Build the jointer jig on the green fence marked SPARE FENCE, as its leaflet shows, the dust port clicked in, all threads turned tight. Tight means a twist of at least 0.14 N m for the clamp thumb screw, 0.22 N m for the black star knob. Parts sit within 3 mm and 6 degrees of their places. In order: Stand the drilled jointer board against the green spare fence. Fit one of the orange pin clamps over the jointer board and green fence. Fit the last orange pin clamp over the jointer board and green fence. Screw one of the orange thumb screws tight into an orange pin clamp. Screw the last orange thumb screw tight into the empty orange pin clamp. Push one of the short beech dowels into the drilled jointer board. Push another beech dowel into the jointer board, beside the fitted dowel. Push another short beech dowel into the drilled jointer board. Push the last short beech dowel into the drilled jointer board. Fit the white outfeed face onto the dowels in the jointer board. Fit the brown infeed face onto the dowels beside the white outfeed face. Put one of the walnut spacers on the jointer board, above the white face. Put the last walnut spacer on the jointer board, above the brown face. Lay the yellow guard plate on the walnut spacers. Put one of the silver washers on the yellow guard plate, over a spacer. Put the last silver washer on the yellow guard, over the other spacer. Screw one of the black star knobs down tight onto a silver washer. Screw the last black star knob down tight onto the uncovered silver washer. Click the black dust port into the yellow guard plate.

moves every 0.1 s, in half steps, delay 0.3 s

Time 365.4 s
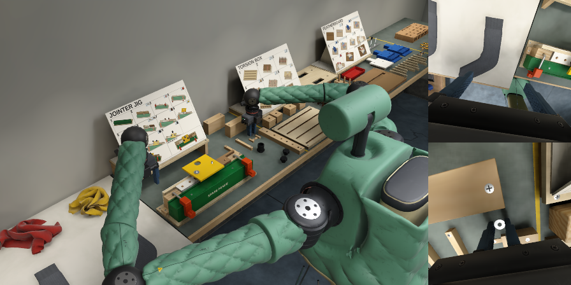C535 R542813716500600500572500570022e667745695 L432748535500600500572500570110e443720412

R503490500
R503480500e486490503
R503464500
R501450499
R503436497
R501426499
R497422492
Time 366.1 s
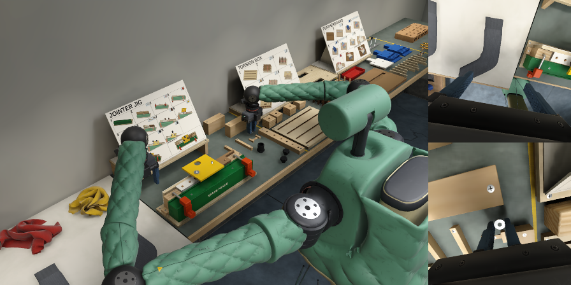C535 R542808716500600500572500570022e667742695 L432748535500600500572500570110e443720412

R492428480e479476504
R483440460e473480504
R473450442e460484506
R463464424
R455474409
